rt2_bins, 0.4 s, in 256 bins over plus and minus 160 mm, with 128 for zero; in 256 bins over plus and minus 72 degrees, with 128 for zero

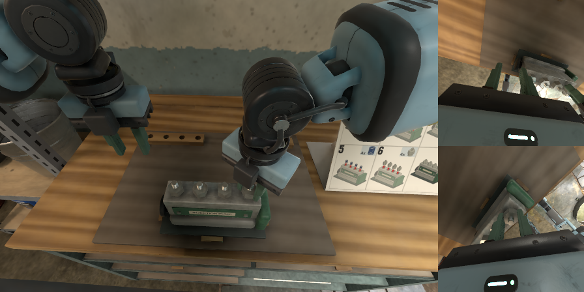R 375 -47 147, 0 0 -100, -59 -80 0, 27. L 418 185 209, 1 1 -100, 9 -100 -1, 38. Base. Head 3 48. Camera 195 4 472, 67 4 -74, 6 -100 0

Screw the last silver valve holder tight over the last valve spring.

0 128 128 128 128 128 65 168 128 128 128 128 128 128 168 128 128 128 128 128
